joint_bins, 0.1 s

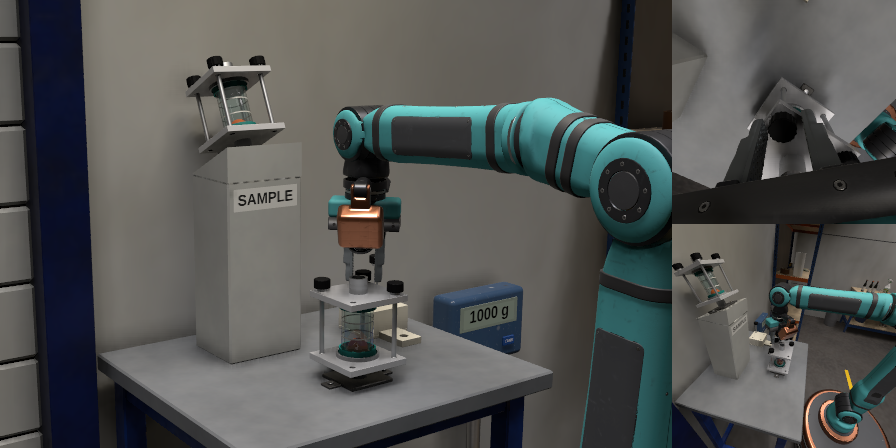R joints -18 -10 104 0 86 -140, 531 157 158, 1 0 -100, -37 -93 0, 35. Camera -888 584 529, 95 -25 -19, -26 -97 1

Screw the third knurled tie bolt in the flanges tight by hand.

128 128 128 127 127 137 0
